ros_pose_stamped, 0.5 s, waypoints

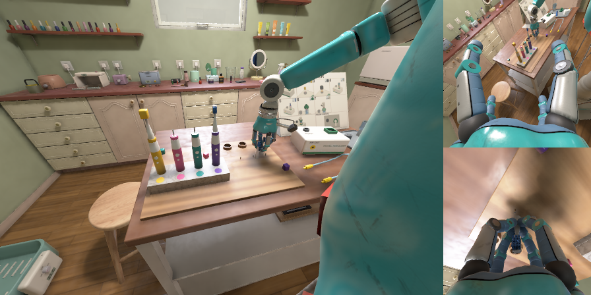R 328 -523 43, -1 0 -100, 68 73 0, 5, tips 0 -9 123, 10 0 123, 0 9 123, -8 0 123. L 398 173 420, 14 -91 -40, -86 -31 40, 126, tips 0 73 123, 73 0 123, 0 -73 123, -73 0 123. Base. Head -49 33. Camera 135 -67 349, 55 -63 -55, -75 -66 0
right_pose: {position: {x: 0.3285, y: -0.5232, z: 0.0429}, orientation: {x: -0.365, y: -0.931, z: 0.002, w: 0.002}}
right_gripper: {position: 0.0047}
right_thumb: {thumb_x: 0.0000, thumb_y: -0.0093, thumb_z: 0.1227}
right_index: {index_x: 0.0097, index_y: 0.0000, index_z: 0.1230}
right_middle: {middle_x: 0.0000, middle_y: 0.0089, middle_z: 0.1235}
right_ring: {ring_x: -0.0084, ring_y: 0.0000, ring_z: 0.1228}
left_pose: {position: {x: 0.3981, y: 0.1727, z: 0.4198}, orientation: {x: 0.740, y: -0.389, z: 0.328, w: 0.440}}
left_gripper: {position: 0.1261}
left_thumb: {thumb_x: 0.0000, thumb_y: 0.0727, thumb_z: 0.1231}
left_index: {index_x: 0.0728, index_y: 0.0000, index_z: 0.1231}
left_middle: {middle_x: 0.0000, middle_y: -0.0728, middle_z: 0.1231}
left_ring: {ring_x: -0.0728, ring_y: 0.0000, ring_z: 0.1231}
base: {forward: 0.0000, left: 0.0000, turn_left: 0.000}
head: {pan: -0.854, tilt: 0.577}

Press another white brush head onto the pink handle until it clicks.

right_pose: {position: {x: 0.3386, y: -0.5123, z: 0.1286}, orientation: {x: -0.425, y: -0.905, z: 0.002, w: 0.002}}
right_gripper: {position: 0.0000}
right_thumb: {thumb_x: 0.0000, thumb_y: 0.0047, thumb_z: 0.1145}
right_index: {index_x: -0.0115, index_y: 0.0000, index_z: 0.1095}
right_middle: {middle_x: 0.0000, middle_y: -0.0123, middle_z: 0.1091}
right_ring: {ring_x: 0.0115, ring_y: 0.0000, ring_z: 0.1098}
left_pose: {position: {x: 0.3979, y: 0.1729, z: 0.4199}, orientation: {x: 0.740, y: -0.389, z: 0.328, w: 0.440}}
head: {pan: -0.851, tilt: 0.576}
